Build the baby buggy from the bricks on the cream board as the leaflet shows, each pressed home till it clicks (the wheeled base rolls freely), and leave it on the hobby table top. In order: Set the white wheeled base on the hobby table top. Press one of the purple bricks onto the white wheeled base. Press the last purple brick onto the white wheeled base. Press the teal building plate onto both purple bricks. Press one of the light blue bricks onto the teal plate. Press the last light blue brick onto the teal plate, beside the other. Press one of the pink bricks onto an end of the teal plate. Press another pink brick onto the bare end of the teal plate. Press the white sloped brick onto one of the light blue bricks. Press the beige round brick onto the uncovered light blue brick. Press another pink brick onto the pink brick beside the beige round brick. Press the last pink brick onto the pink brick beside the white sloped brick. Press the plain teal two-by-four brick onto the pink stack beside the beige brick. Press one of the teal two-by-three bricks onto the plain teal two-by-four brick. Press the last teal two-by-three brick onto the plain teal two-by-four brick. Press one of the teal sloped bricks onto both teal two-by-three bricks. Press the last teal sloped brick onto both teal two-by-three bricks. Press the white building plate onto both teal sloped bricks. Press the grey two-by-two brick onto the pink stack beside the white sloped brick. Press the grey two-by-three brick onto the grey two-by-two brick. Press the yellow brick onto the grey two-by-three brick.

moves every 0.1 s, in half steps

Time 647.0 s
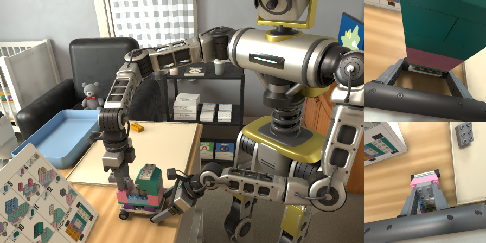C528 R447645426500600500519500598030e458574495 L471667421425564513518500598089e581630392

R500502500
R500500500
R500500500500500500514
hold
hold
hold
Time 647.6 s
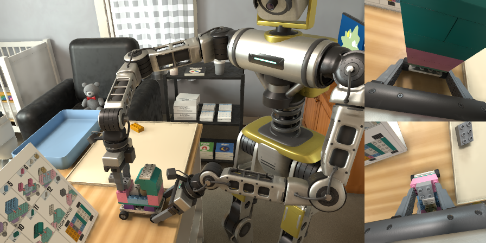C528 R447645426500600500519500598044e458574495 L471667421425564513518500598089e581630392

R498496501
R498478501
R496460506
R486460533500498500500
R473474561499494498500
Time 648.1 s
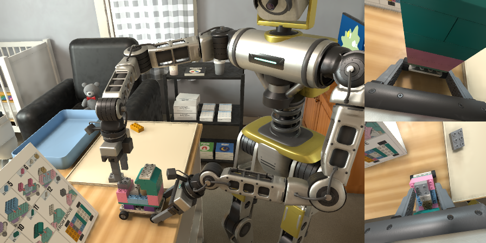C528 R445637431500600500518500598044e457571499 L471667421425564513518500598089e581630392

R466498576499492498500
R465522579500492500500
R470546575502492499500e506504557
R470560569500490500500
R472568563500490500500
